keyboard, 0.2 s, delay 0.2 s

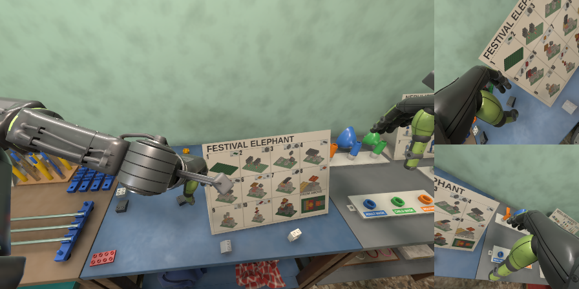R 375 244 288, 0 100 -1, 16 1 99, 96, tips 15 -12 123, 21 106 124, 4 106 125, -13 107 122, -28 104 102. L -54 376 265, -1 100 1, -26 1 -96, 43, tips 15 -18 124, 24 -76 125, 6 -75 125, -10 -40 66, -21 -39 60. Base. Camera 599, 0 65 76, 100 0 0

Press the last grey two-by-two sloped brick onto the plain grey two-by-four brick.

L> d23 f37 s15 q6
